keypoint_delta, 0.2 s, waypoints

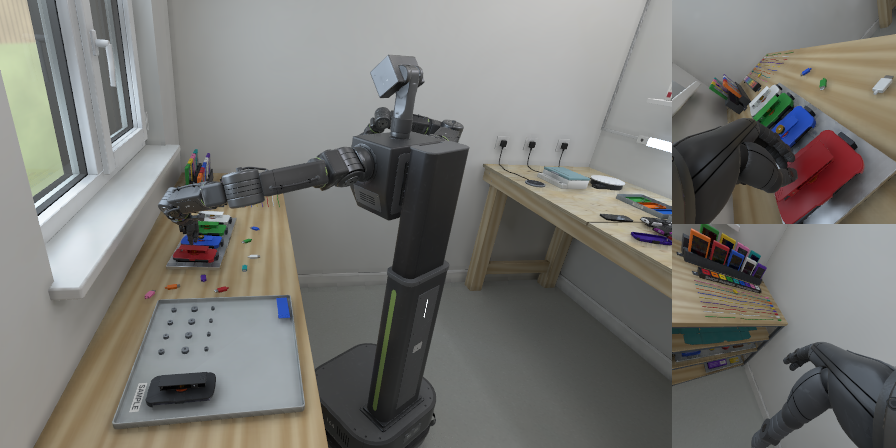R 145 442 1743, 1 100 0, -65 0 76, 81, tips 13 -11 103, 20 90 104, 5 89 105, -8 34 55, -18 33 50. L -434 643 1185, 0 100 -1, 2 -1 -100, 6, tips 12 -30 104, 20 -49 105, 5 -48 105, -8 -34 55, -18 -33 50. Base. Camera 1525, 3 42 91, 100 -8 0

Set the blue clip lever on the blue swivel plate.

R500500500498500503504500496t500500500m500500500r500500499l500500499 L502497499498500497498500506t500500500i501500499m501500500r500500500l500500500 B500500500
